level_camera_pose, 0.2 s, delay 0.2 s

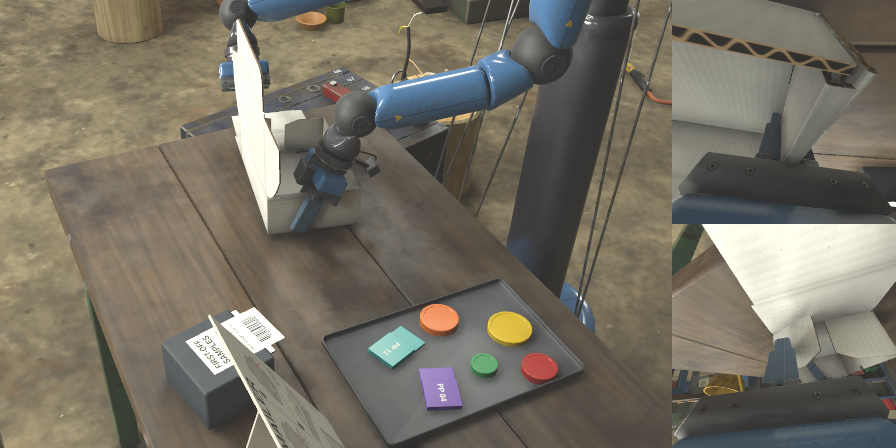R -148 849 1397, 12 77 -62, 98 0 19, 0. L -41 881 1133, -42 90 -12, 27 0 -96, 13. Base. Camera 904, 2 62 79, 100 -3 0
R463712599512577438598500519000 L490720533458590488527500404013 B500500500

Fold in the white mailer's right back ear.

R471712584479577440594500466000 L490720533458590488529500404004
